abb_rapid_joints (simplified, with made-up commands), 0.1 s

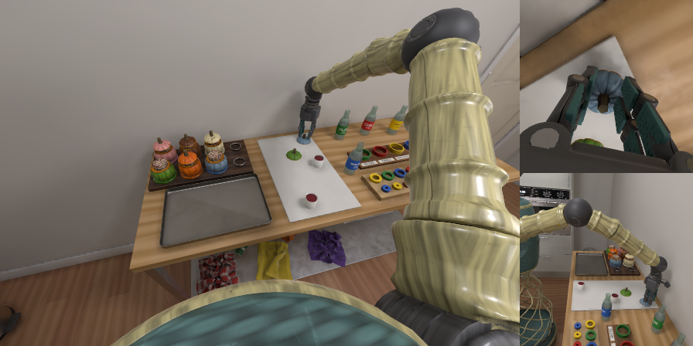R joints 121 32 16 71 -36 -56 50, 885 -490 45, 0 1 -100, -73 -68 0, 34. Torso joints 649. Base. Head -16 45. Camera 129 -24 620, 67 -20 -71, -28 -96 0
MoveAbsJ [121.4,32.1,15.8,70.6,-36.5,-56.3,49.9], v10, fine, tool0;
g_MoveTo 33.9;
Set_torso [649.2];
Set_base [0.0,0.0,0.0];
Set_head [-16.3,45.3];

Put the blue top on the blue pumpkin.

MoveAbsJ [121.3,32.2,15.8,70.7,-36.4,-55.9,49.8], v30, fine, tool0;
